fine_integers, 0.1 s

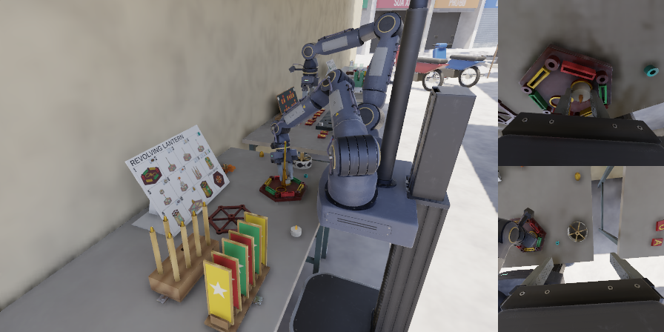R 341 -352 1147, 0 0 -100, 0 -100 0, 110. L 351 -94 863, -24 25 -94, -72 -69 0, 34. Base. Camera 8 988 1460, 40 -81 -43, -90 -43 -2
34101,-35193,114681,-31403,22,25,11000,35116,-9420,86287,-27303,11581,4806,3436,0,0,0

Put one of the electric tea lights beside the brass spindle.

34098,-35197,114681,-31413,22,10,11000,35100,-9408,85968,-27316,11581,4800,2438,10,-9,3
